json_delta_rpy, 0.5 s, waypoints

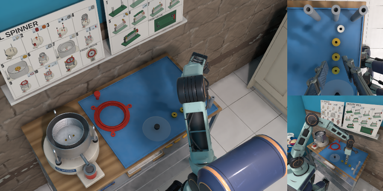R 343 -381 116, 0 1 -100, -100 -1 0, 41. Base. Camera -3 526 1445, 32 -48 -82, -78 -62 6

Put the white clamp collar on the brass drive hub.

{"arm": {"position": {"x": -43.2, "y": -84.3, "z": -42.5}, "rotation": {"roll": -0.2, "pitch": 0.1, "yaw": -20.1}}}
